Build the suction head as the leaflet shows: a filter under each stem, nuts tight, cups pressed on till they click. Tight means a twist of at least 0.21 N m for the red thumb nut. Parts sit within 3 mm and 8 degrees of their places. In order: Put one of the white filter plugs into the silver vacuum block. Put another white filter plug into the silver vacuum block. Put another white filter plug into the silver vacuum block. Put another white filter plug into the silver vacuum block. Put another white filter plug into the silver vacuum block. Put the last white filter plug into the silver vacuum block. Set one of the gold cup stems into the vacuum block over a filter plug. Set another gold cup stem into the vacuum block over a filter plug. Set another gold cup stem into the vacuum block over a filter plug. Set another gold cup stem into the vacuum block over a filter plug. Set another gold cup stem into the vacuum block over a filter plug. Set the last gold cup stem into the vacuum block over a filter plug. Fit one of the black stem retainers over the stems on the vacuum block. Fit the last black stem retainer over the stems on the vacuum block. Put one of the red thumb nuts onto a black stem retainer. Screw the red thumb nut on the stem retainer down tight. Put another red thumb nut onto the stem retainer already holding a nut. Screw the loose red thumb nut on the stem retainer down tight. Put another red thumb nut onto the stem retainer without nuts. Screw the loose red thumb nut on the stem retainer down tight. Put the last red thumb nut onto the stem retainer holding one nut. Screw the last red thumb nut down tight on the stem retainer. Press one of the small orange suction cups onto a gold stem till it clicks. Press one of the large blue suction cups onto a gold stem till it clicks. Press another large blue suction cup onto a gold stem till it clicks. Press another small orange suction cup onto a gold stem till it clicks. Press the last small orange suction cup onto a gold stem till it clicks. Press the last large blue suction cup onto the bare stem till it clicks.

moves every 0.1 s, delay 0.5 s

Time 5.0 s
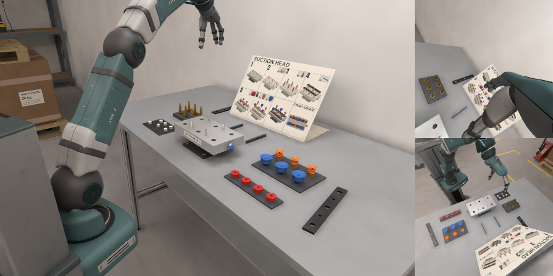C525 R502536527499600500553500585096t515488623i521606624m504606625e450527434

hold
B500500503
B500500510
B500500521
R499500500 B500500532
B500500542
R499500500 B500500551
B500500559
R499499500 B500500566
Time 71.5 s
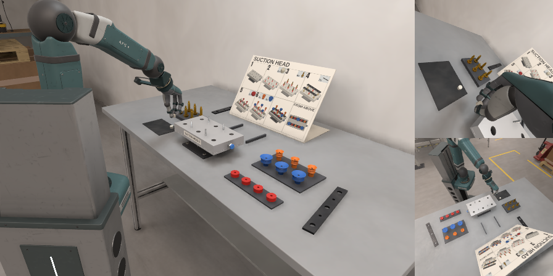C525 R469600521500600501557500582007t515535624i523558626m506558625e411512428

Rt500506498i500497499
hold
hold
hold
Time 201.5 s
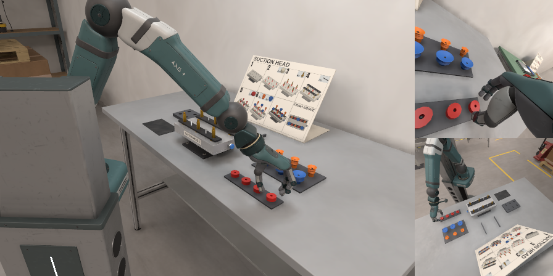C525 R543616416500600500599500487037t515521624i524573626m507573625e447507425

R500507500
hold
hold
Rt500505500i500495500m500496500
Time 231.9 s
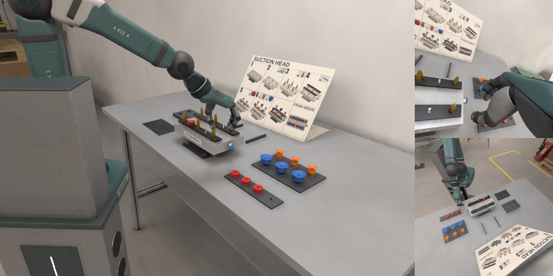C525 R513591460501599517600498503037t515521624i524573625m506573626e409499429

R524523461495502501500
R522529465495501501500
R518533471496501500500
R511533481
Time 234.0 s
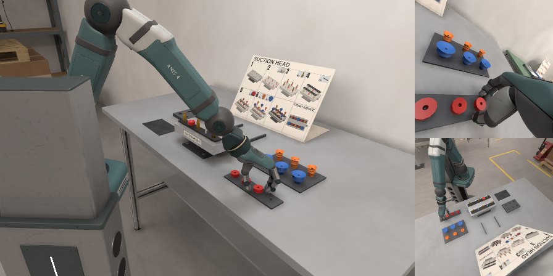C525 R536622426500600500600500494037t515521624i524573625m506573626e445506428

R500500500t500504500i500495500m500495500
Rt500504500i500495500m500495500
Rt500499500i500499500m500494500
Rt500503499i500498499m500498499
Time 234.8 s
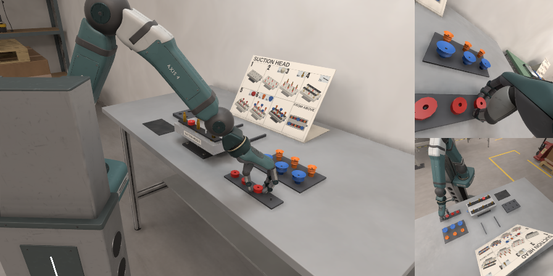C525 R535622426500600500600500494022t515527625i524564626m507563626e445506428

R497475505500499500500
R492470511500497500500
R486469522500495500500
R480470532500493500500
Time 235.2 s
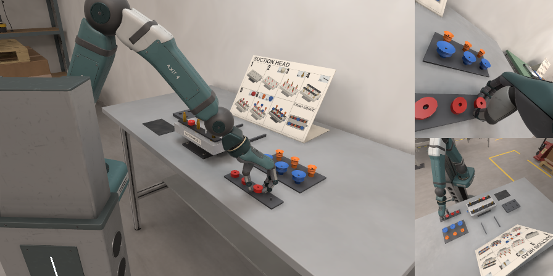C525 R535621426500600500600500494020t515529624i524564626m507564625e444506428

R476472538500491500500
R475475541500490500500t501511497i499494498
R475478543500489500500t501513497i499493498
R474479544500488501500m500495498
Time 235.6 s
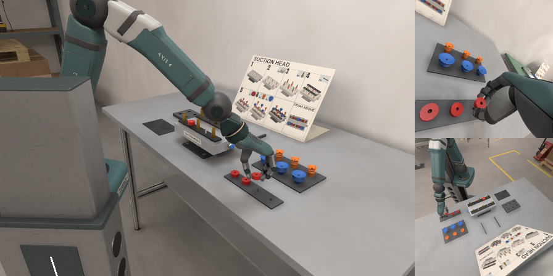C525 R532610431500600500600500498020t515528624i524564626m506563625e434502429

R473480545500488501500
R472481546501488501500
R472483547501487501500
R472484547501486500500
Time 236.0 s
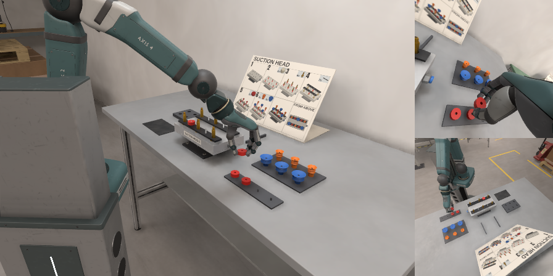C525 R522599446501600500599499512020t515529624i524564626m506563625e419500431

R471489548501486500500
R471495547501486501500
R476509540500488501500
R482521530501491501500
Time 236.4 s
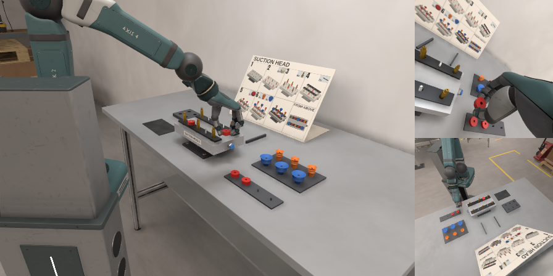C525 R511591464500600499595500530020t515529624i524564626m506563625e409499429

R490524518
R496520509
R498511504
R499504502
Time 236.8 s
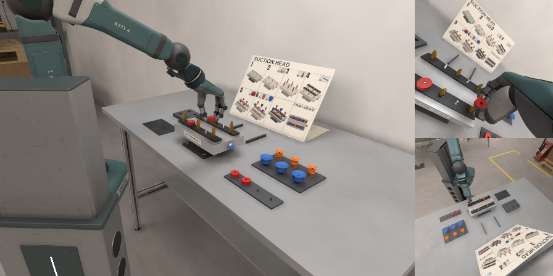C525 R501589481500600499588500547020t515529624i524564626m506563625e406499427

hold
hold
hold
R500501500
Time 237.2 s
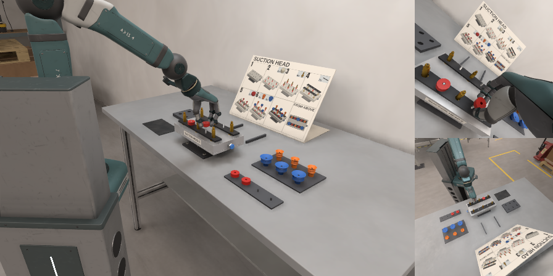C525 R498597485500600500586500551020t515529624i524564626m506563625e410499429

Rt500513496i499492497
R500503499
R500505499
R500506500
R501507500
R500507500
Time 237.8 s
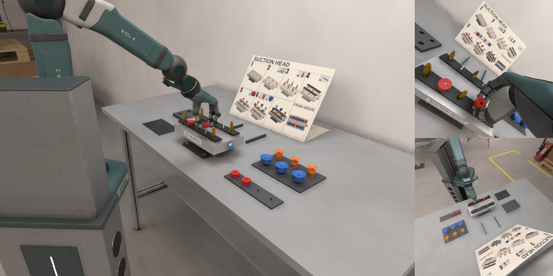C525 R498598485500600500586500551019t515529624i524564626m506563625e410499429

R500506500
R500503500
hold
hold
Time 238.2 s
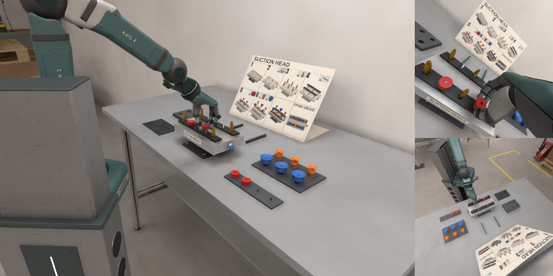C525 R498600485500600500586500551019t514529624i524563625m506563625e411499430

R500500500t501510498i499494499m500496499
Rt500503500i500498500m500499500
Rt500499500i500501500m500501500
Rt500497500i500503500m500503500
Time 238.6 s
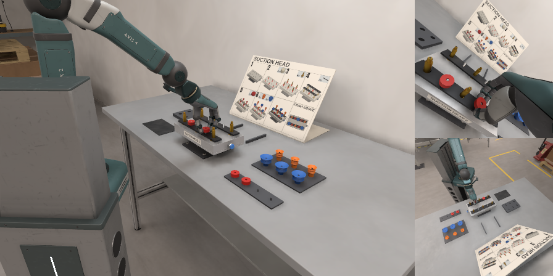C525 R498602485500600500586500551021t514528625i524564626m506564625e412499430

Rt500496500i500505500m500505500
hold
Rm500503500
Rt501499500
hold
Rm500501500
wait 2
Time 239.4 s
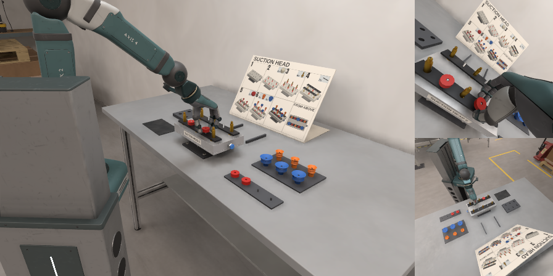C525 R498602485500600500586500551030t514524625i524569626m506569626e412499430

R505499503
R509498506500499500500
R506499511500498500500
R502500515500497500500
R504500516500497500500t502507499
R510500513t502510499
R516500508501501499500t501512499
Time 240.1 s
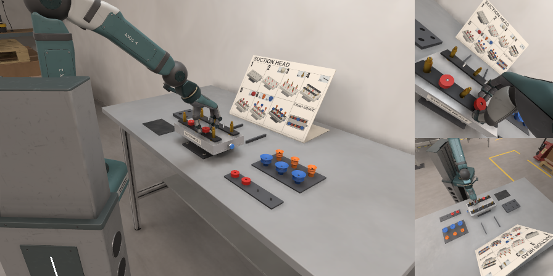C525 R499601486500600500586500551032t515522625i524569626m506570625e414499431

R519500502501502499500t498514498
R517500494500503499500t493513498
R511501487500504500500t492506499
R502500484500504500500t497498500
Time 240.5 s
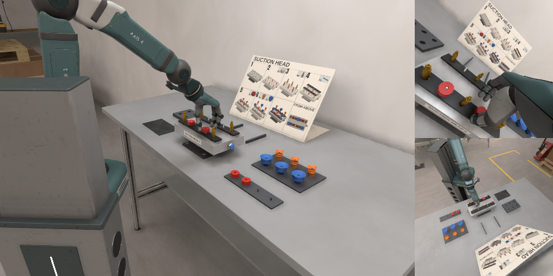C525 R501601491499600499584501554039t516516625i524569626m506570625e418500434

R495500484t500494501
R490500487
R486501492t501492502
R484501500500498500500t502490502
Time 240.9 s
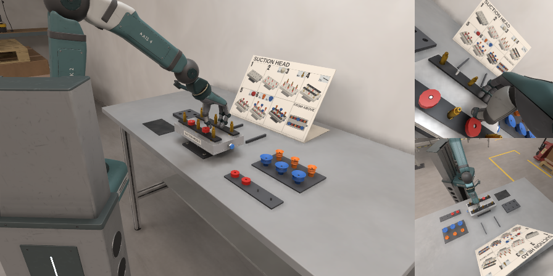C525 R507601491500600500586500551025t516529624i524569626m506570625e421500435

R485501508500497500500t504489502
R489501514500496500500t508491501
R494501517500496500500t511497501
R502500516500497500500t510503500
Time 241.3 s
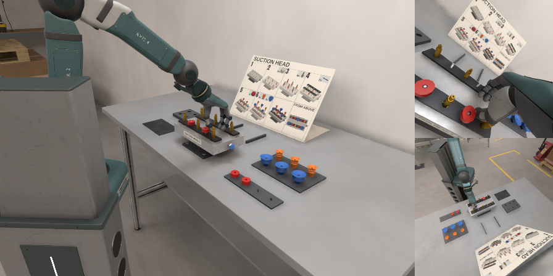C525 R505601485500600500588500548024t513531623i524569626m506570625e417499433

R509500513t507507500
R515500508500501500500t504509499
R518500502500502500500t501511499
R516500494500504500500t498511499
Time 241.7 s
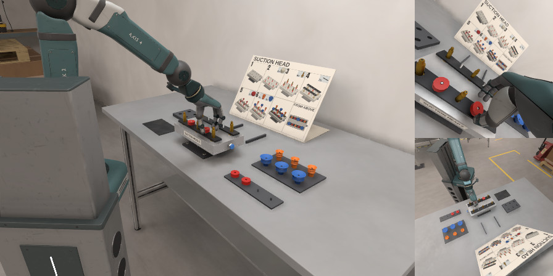C525 R500601488500600500585500552040t511515625i524569626m506570625e415499432

R511500487500504500500t495508499
R502500483500504500500t494503500
R495501483500503500500t492499500
R489501487t491495501
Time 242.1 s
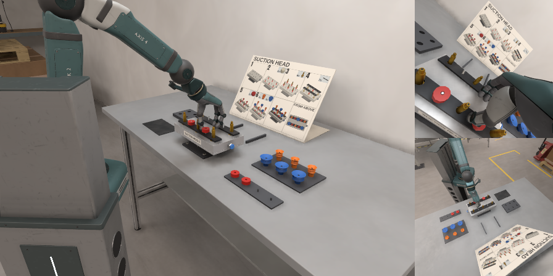C525 R504601493500600500585500553038t523517625i524569626m506570625e420500435

R485501492500499500500t492491501
R484502500500497500500t496488502
R485502507500496500500t500486502
R489501513500496501500t504488502
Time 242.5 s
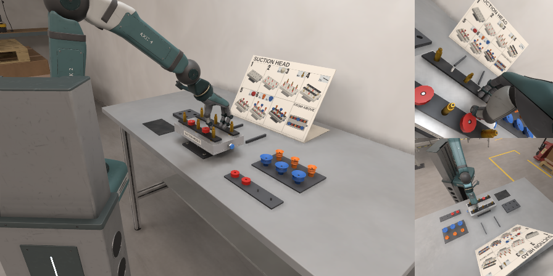C525 R507601488500600500588500548022t521532623i524569626m506570625e419500434

R494501517500496501500t509492502
R502501517500497500500t512499502
R509501514t511505501
R515500508t508510500
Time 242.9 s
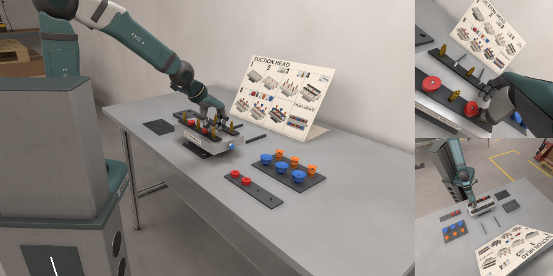C525 R503601485501600500587499549026t506529623i524569626m506570625e415499432

R518500502500502500500t504514499
R517500495500504500500t498516499
R512500488500504500500t493515498
R503501484500503499500t491508499
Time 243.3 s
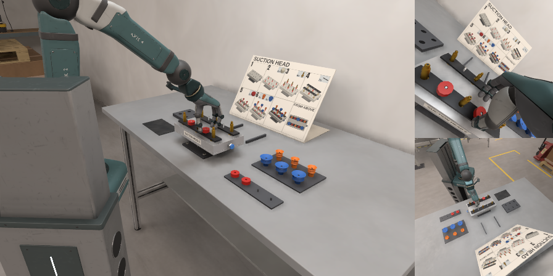C525 R501602491500600500584500554044t514511625i524569626m506570625e418500434

R495501483500503499500t492502499
R489500487t494498500
R486501492500500500500t495494501
R484501500500498500500t497490502
